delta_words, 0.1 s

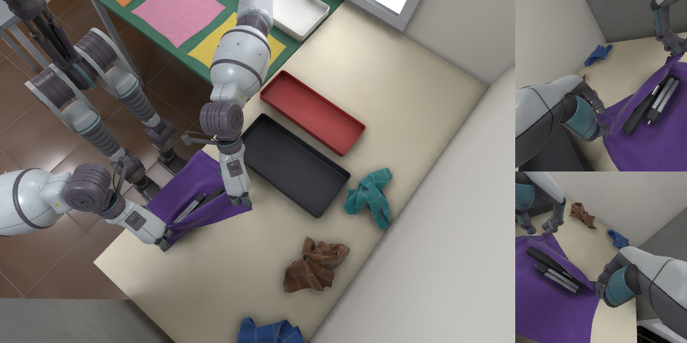R -267 967 178, -1 100 0, 77 0 -63, 0, tips 22 54 150, 30 66 153, 6 67 153. L -61 990 298, 0 100 -2, -37 2 93, 19, tips 21 -38 153, 30 -78 154, 6 -78 154. Base. Camera 1047, 0 94 34, 100 0 0

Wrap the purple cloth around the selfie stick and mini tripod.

R right 0t502513495i499490497m500496498 L right 5 down 6 near 6 cw 2 open 14t500508500i500492500m500492500
